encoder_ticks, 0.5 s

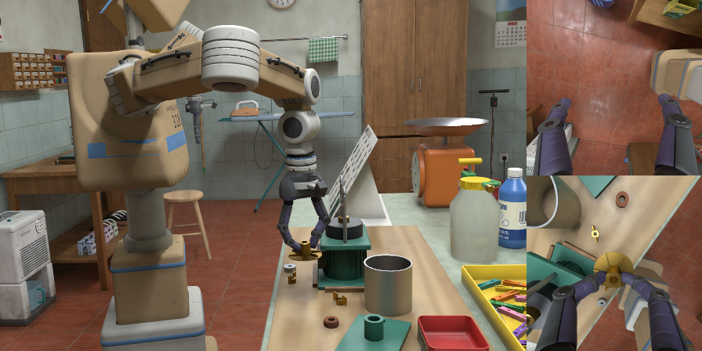R joints 108 58 -118 115 -74 3 -48, 337 -376 132, 1 0 -100, -98 -22 -1, 18, tips 0 -18 145, 0 16 146. L joints -40 138 -81 78 49 42 -134, 166 713 232, 0 0 -100, 0 -100 0, 126, tips 0 75 146, 0 -74 147. Torso joints 539. Base. Camera 117 -1365 470, 14 97 -19, 99 -15 -5
3280,2704,700,3354,1211,2077,1507,18,0,-18,145,0,16,146,1592,3613,1132,2939,2608,2527,527,126,0,75,146,0,-74,147,539,0,0,2048

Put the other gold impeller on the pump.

3530,2549,617,3266,1185,2323,1462,3,0,-6,141,0,-2,139,1593,3613,1131,2939,2609,2528,527,126,0,75,146,0,-74,147,538,0,0,2048
